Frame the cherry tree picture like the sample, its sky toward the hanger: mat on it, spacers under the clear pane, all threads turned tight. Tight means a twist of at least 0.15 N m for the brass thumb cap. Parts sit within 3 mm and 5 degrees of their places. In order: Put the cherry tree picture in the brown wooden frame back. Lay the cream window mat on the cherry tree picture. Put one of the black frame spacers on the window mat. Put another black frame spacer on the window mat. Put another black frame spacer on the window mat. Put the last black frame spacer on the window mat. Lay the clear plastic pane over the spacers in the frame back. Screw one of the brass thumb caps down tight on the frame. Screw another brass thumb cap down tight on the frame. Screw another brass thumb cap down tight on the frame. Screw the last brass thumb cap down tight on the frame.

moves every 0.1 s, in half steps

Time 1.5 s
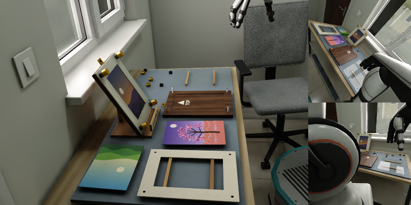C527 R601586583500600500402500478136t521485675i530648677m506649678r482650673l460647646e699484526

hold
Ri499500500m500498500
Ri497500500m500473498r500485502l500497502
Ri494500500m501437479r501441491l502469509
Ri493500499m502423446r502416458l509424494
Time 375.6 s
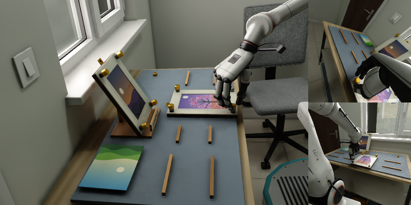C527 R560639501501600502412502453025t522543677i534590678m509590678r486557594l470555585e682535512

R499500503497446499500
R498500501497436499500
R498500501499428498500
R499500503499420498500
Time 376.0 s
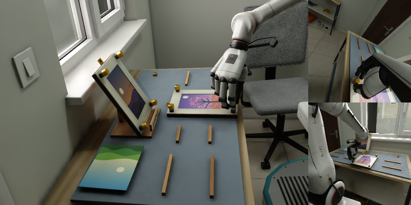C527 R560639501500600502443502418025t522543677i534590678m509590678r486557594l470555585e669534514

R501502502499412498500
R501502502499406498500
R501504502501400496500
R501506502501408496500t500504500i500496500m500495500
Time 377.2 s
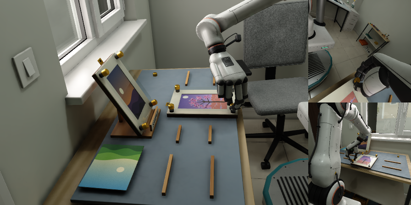C527 R560640501499600502532502405014t521548676i534584678m509583678r486557591l470556582e641539517

R503500501500552500500t501509497m500496498r500500496l501501496
R503498501500588500500r500500496l501501496
R503498501501602502500t502511497i499495498m499495498r500500496
R503498501499602503500t502513497i499494498r500501496l500501497
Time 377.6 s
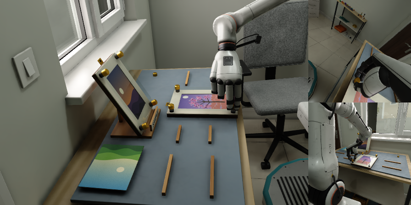C527 R560640501502600502470503405014t521548676i534584678m509582678r486557586l470557578e655536516

R504498501499590504500r500501496l500501497
R504498501499580504500r499501496l500501497
R502498499499570504500r499501496l500501497
R502498499501562502500
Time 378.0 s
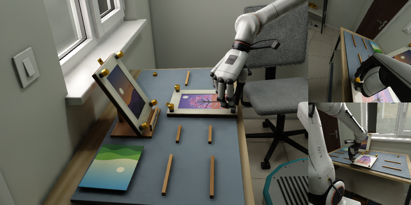C527 R560640501503600500422502437013t521549676i534584678m508582678r486558581l469558574e674534513

R502498499501554502500
R502498499501548504500r500502499l500501499
R502498499503544501500
R502498499503542501500
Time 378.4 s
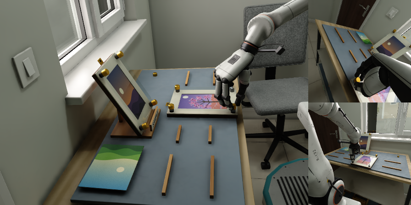C527 R560640501503600500405503469013t521549676i534584678m508582678r486560580l469560573e683536513

R501498497501538502500
R501498497501536502500
R500498500501536502500
R500498500500536500500
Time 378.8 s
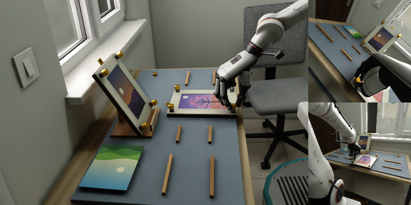C527 R560640501502600499400502496013t521549676i534584678m508582678r486560580l469560572e688536514

R499498498500538500500
R499498498502536499500
R499498498502540499500
R499500498502546499500
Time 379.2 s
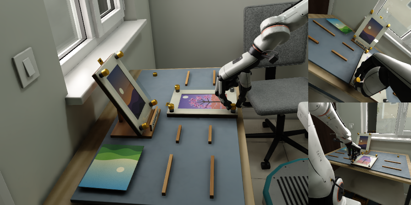C527 R560640501502600499403503526013t520549676i534584678m508582678r486560580l469560572e687536517

R499500498502552499500t504511497i499493498r499501499
R500498500500564500500
R500498500500576500500
R497500499502586499500
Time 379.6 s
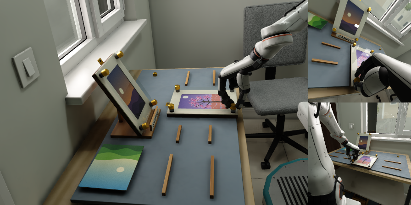C527 R560639501501600498428502570013t522549677i534584678m508582678r485561580l469560572e679535517

R497500499502598499500
R497498499501604497500
R497500499501604497500
R496500499501606497500
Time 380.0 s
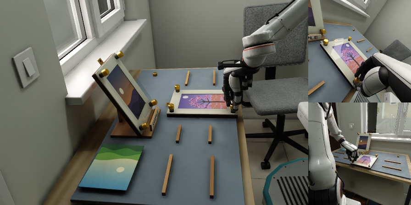C527 R560639501499600498498502600013t521548677i534584678m508581677r485561580l469560572e657535508

R496498501499604496500
R496500501499606496500
R499500503499606498500
R499500503499608498500
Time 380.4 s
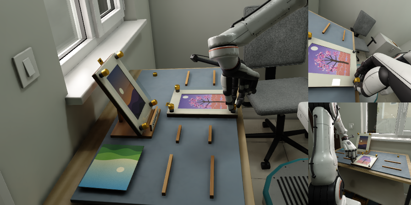C527 R560639501498600499571502571013t521548677i534584678m508581677r485561580l469560572e637541503

R499500503497606499500
R499498504497578499500
R499498504497534499500
hold
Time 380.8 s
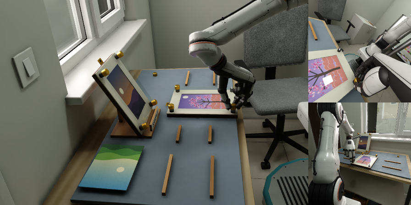C527 R560640501499600499595501533013t521549677i534584678m508582677r485561580l469560572e628545505

hold
Rt502509497i499495498m500498499
Rt500503500i500499500m500499500
Rt500499500i500501500m500501500
Rt500499500i500501500m500501500
Rt500498500i500502500m500502500
Rt501498500i500503500m500503500
Rt501495500i500505500m500506500r500499502l500499502
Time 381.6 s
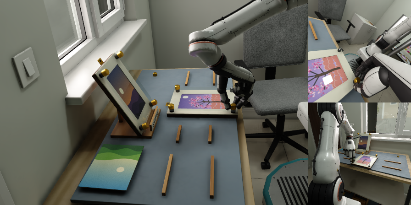C527 R560640501499600499594502533018t521546677i534587678m508585678r485561580l469560572e628545505

Rt500497500m500507500r500499505l501497504
Ri499502500m501505500r500498505l501497508
Rm501501500r500498509l501499504
R502498499500490500500l500500502
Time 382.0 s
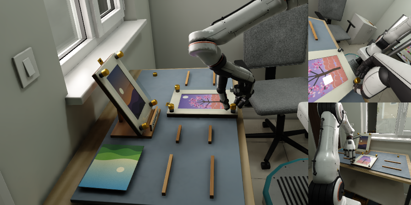C527 R559640501499600499594502533027t521543677i534590678m509591678r486558586l469557579e628545505

R503496501500452500500r500499507l501500502
R504496501501414502500r500500503
R504496499501396502500r500500503l501500502
R502496499503392501500l500500502
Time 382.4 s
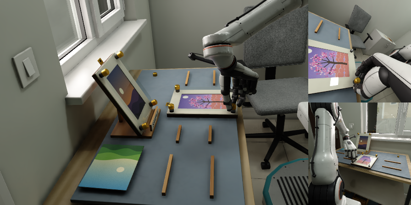C527 R560639501499600498564502577026t521543677i533590678m509590678r486557593l469556581e637541503

R503496501503394501500l500500502
R503496501501394502500l500500502
R503496501501394502500
R503496501501396502500l501499501
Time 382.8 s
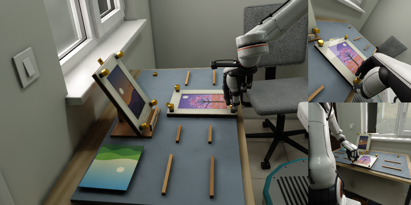C527 R560639501501600498489502599026t521543677i533590678m509590678r486557594l469556583e656535508

R504498501501394502500l501499501
R504498501501396502500l501499501
R503496501499408503500
R503496501499416503500
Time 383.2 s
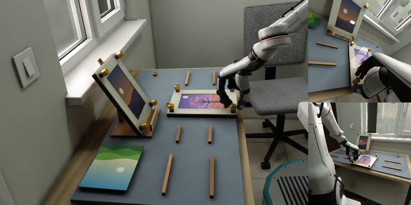C527 R560639501503600499424503564026t521543677i533590678m509590678r486557594l470555584e677535516

R503498501499426504500
R501498502499442504500
R501496502499450503500
R501496502498456501500
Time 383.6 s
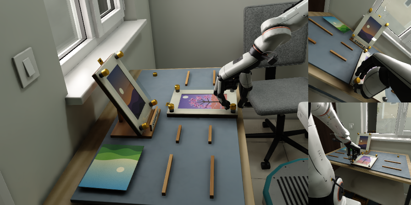C527 R560639501503600501402503521026t521543677i533590678m509590678r486557594l470555584e687536517

R499496504497462503500
R499498504497464503500
R501500502498464501500
R501500502500466500500
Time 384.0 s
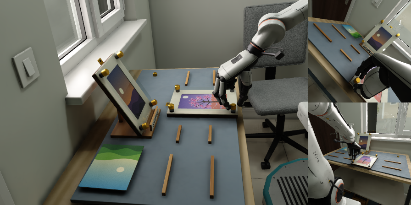C527 R560639501502600501400502492026t521543677i533590678m509590678r486557594l470555584e688536515

R499498503498466501500
R499498503498464501500
R500500500498462501500
R500500500497460499500
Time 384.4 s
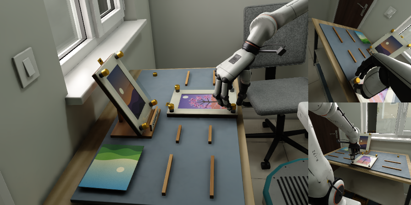C527 R560639501501600501406502465026t521543677i533590678m509590678r486557594l470555584e685536513

R501498502499454498500
R499498503500448500500
R499500503498444501500
R501500502497434499500
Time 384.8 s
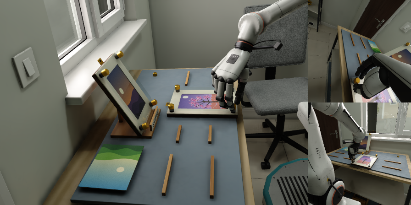C527 R560639501500600502426502432026t521543677i533590678m509590678r486557594l470555584e675535513

R501500502499424498500
R498500501499414498500
R498502501499406496500
R501504502501400496500
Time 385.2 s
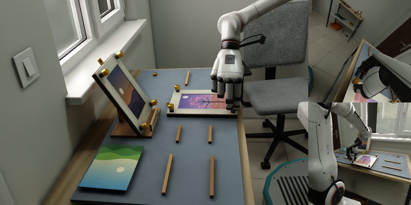C527 R560639501499600502481502402026t521543677i533590678m509590678r486557594l470555584e656535516

R501506502501398496500t500502500i500498500m500499500
R501504502501426496500t500506500i500494500m500495500
R500502500501470496500
R503500501t500506500i500494500m500495500
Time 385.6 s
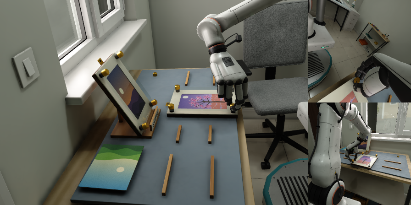C527 R559640501498600501533502406018t521547677i534586679m509586678r486557594l470555584e641539517

Rt500501499i500499499m500495500
Rm500495500
Rt501505499i500496499m500499500
Rt501510498i499493499m499499498r500500497l501501498
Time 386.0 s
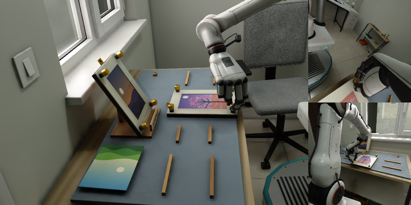C527 R560640501499600501533502405016t521547677i534585678m509583679r486557594l470555584e641539517

Rt501512498i499493499m499498498r500500496l501501496
R503498501500530500500t501511497m500497498r500500496
R503498501500574500500r500500496l501501496
R503498501500598500500t503511497i499493498m500496499r500500496l501501497
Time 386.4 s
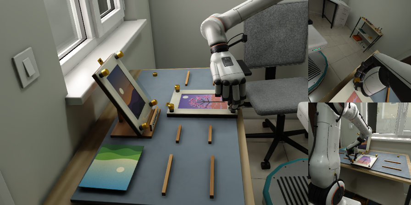C527 R560640501501600502507502400014t520549677i534584679m509583677r486557589l470557580e647537517

R504498501499602503500t503512496i498492497m500496498r500501496l501501497
R504498499499594504500t503513496m500495498r500501496l500501497
R504498499501584504500r500501496l500501497
R502498499501576504500r500501496l500501497
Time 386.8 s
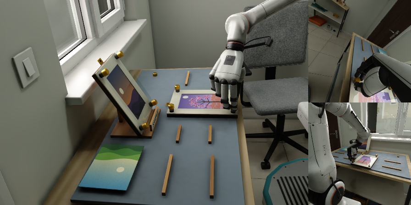C527 R560640501503600502441503419013t520549677i534584678m509583677r486558584l470558576e667534514

R502498499499566504500r500501496l500501497
R502498499499558504500
R502498499501552502500r499502498l500501498
R502498499503546501500
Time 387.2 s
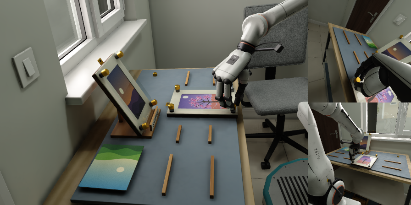C527 R560640501503600500411502454013t520549676i534584678m509583677r486559581l469559573e681535512

R502498499501542502500
R502498499501540502500t504514497r500501499
R501498497501538502500
R499498498503536501500
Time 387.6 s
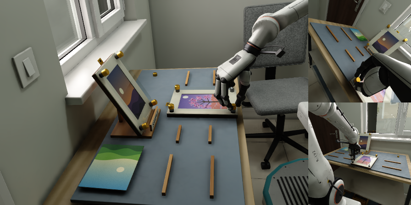C527 R560640501502600500402502483013t520549677i534584678m509583677r486561580l469560572e687536514

R499498498502536499500
R499498498500536500500
R499498498501536502500
R499498498501538502500
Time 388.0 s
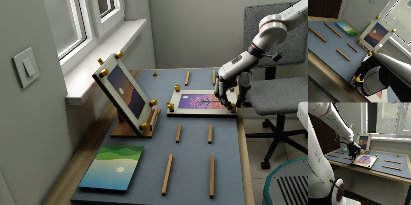C527 R560640501502600499401502510013t520549677i534584678m509583677r486561580l469560572e688536516

R499500498502542499500
R499500498502548499500
R499498498500558500500
R499498498500570500500
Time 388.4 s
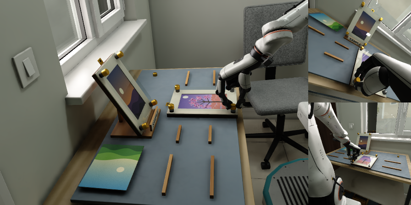C527 R560640501502600498411502546013t520549677i534585678m509583677r486561580l469560572e684536518

R497500499502580499500
R497500499502592499500
R497498499501600497500
R496500499501606497500
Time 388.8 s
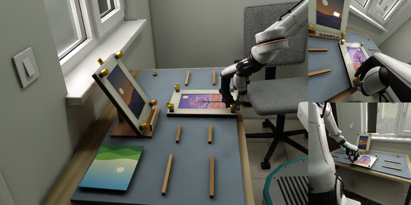C527 R560640501500600498459502591013t521549677i534584678m509583677r486561580l469560572e666534512

R496500501501606497500
R498498501501606497500
R498500501499606498500t505514496
R499500503499606498500
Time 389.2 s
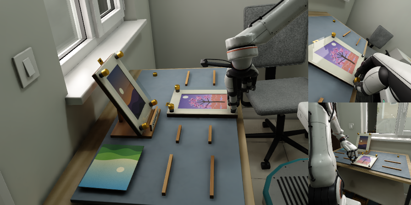C527 R560640501498600499537502593013t520549677i534584678m509583677r486561580l469560572e644538504

R499498503499606496500
R499500503497606499500
R499500504497596499500
R499498504499556498500
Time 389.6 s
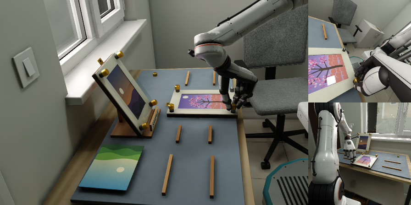C527 R560640501498600500591502541013t522549677i534585678m509583677r486561580l469560572e629544504

R501498504499520498500
hold
R501498504498500501500
hold
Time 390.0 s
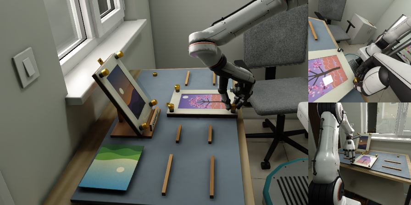C527 R560640501499600500594501533013t522549677i534585678m509583677r486561580l469560572e628545505

Rt502510497i499494498m500498499
Rt501503500i500498500m500499500
Rt500499500i500501500m500501500
Rt500499500i500501500m500501500
Rt500498500i500502500m500502500
Rt501498500i500503500m500503500
Rt501494500i500506500m500506500r500499502l500499502
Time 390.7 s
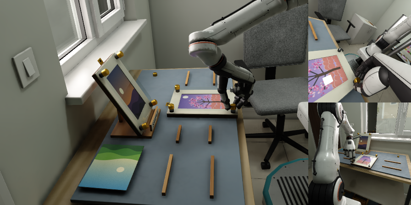C527 R560640501499600499594502533020t521546678i534588679m509586677r486561580l469560572e628545505

Rt500495499i499503499m500507500r500499505l501498505
Rt500497499m500504500r500498505l501495506
Rt500500499m500500501r500498509l500499506
R503498501500490500500r500500506l500499503
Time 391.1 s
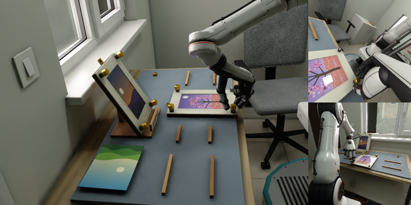C527 R559640501499600499594502534027t522542677i533590678m509591678r486558588l469556579e628545505

R503498501500452500500m500499500r500500505l501500502
R502496499500414500500r500500503l501500502
R504494499501396502500l501500502
R504496501501394502500r500499502l500500502
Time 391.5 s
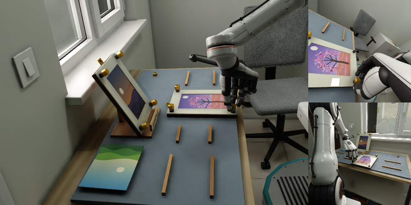C527 R560639501499600498556502583026t522542676i533590678m509590678r486558592l470556581e636541503

R503496501501394502500r500499502l500500503
R502496499503396501500
R502496499503396501500l501500502
R503498501501394502500l501499501
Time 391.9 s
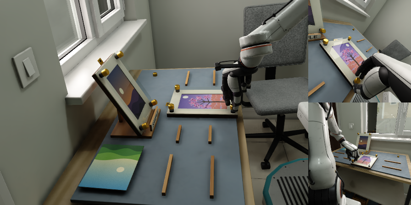C527 R560639501502600498479502598026t522542676i533590678m509590678r486557594l470556584e656536508

R503498501499392503500
R504496501499398503500
R504496501499406503500
R503496503499416504500
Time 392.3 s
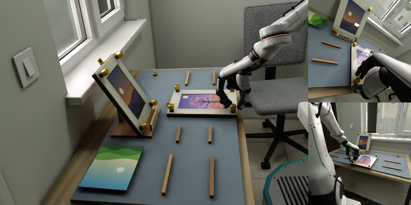C527 R560640501503600499419503558027t522542676i533590678m509590678r486557594l470555585e677535516

R501496502499428504500
R501496502499440503500
R501498502499452503500
R501498504499456503500
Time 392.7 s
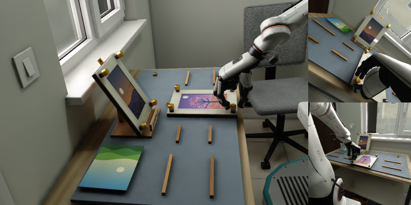C527 R560640501503600501402503518027t522542676i533590678m509590678r486557594l470555585e686536517

R501498502499460503500
R499498503498464501500
R499498503498466501500
R499498503498466501500
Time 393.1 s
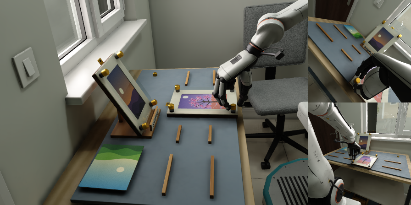C527 R560639501502600501401502489027t522542676i533590678m509590678r486557594l470555585e687536515

R501498502498464501500
R501498502498464501500
R501498502498462501500
R501500502498458501500
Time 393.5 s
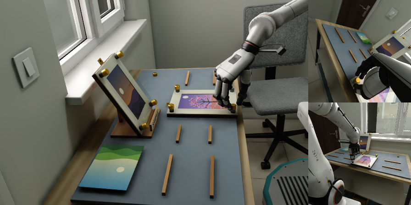C527 R560639501501600502408502461027t522542676i533590678m509590678r486557594l470555585e685536513

R501500502497454499500
R498500501497450499500
R498498501498442501500
R499500503500434500500
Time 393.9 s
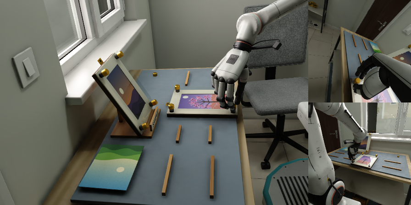C527 R560639501500600502431501428027t522542676i533590678m509590678r486557594l470555585e675535513

R499500503499424498500
R500500500499414496500
R501500502499406496500
R501504502501400497500
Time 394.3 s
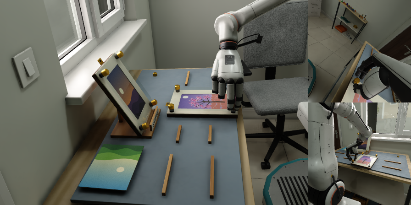C527 R560639501498600502490502401027t522542676i533590678m509590678r486557594l470555585e656535516

R501506502501396497500m500499500
R500504500501426496500t500504500i500496500m500495500
R500502500500470494500
Rt500504500i500496500m500495500
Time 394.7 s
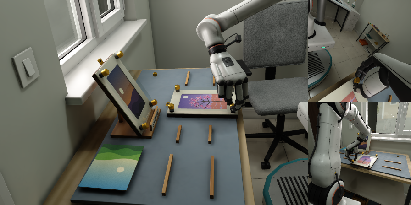C527 R560640501499600501533502406019t522546676i533587678m509586678r486557594l470555585e641539517

Rt499504500i500496500m500495500
Ri500496500m500495500
Rt499500500i500501500m500499500
Rt501505498i500499499m500498498r500500499l500500499
Rt501510497i499497499m499497498r500500496l500500496
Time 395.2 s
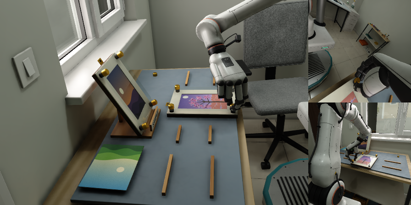C527 R560640501500600501533502406016t521547676i534585678m509583678r486557593l470555584e640539517

Rl501501496
Rt501507498r500500496l501501496
R503498501500532500500t501507498m500496499r500500496l501501496
R503498501500574500500r500500496
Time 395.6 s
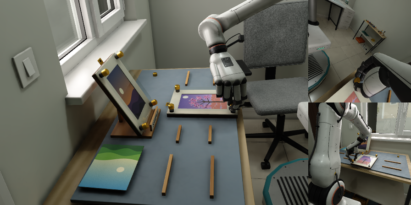C527 R560640501501600502516502401014t521548676i533585678m508583678r486557588l470556578e642538517

R503498501501598502500t501509498i500496499r500501496l500501497
R503498501501602502500t502510497i499495498m500496498r500501496l500501497
R503498501499596504500t502511497m500495498r499501496l500501497
R504498501499584504500r499501496l500501497
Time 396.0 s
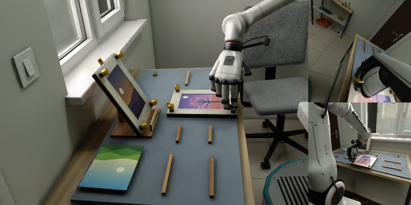C527 R560640501503600501446503416014t521548676i533585678m509582677r486558583l470558575e663535515

R504498499499576504500
R502498499501564504500r500502498l500501498
R502498499501556502500
R502498499501552502500
